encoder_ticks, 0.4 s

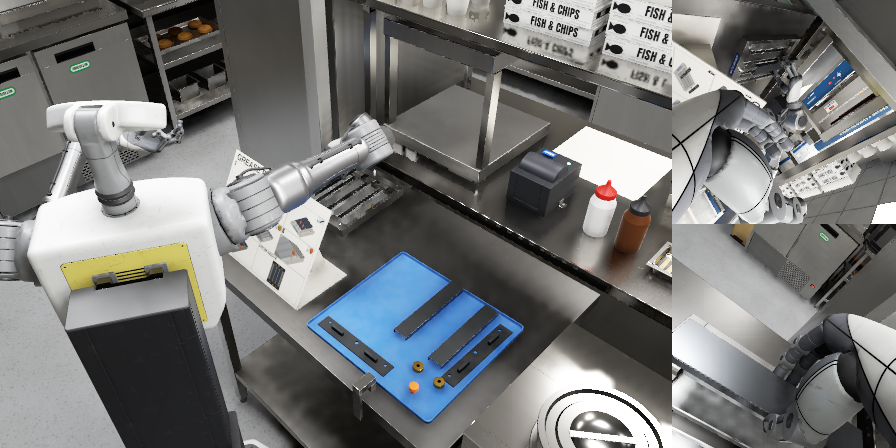R joints 59 66 -99 47 -14 38 99, 709 -537 964, 0 1 -100, 85 52 0, 37, tips 14 24 134, 26 77 135, 7 77 135, -11 47 60. L joints 47 17 -13 80 110 -69 119, 701 -57 1255, -7 -78 63, 2 63 78, 50, tips 13 -17 134, 26 -84 135, 7 -84 135, -11 -44 71. Torso joints 870. Base. Camera -872 -223 2113, 75 -14 -65, -22 -97 -5
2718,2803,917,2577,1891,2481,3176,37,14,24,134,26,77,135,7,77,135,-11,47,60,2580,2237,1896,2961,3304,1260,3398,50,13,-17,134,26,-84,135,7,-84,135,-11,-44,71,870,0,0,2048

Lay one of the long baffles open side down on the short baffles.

2708,2755,919,2506,1908,2500,3155,22,15,41,130,25,69,134,6,70,133,-11,46,60,2580,2237,1896,2962,3304,1260,3399,50,13,-18,134,26,-85,135,7,-85,135,-11,-44,71,870,0,0,2048
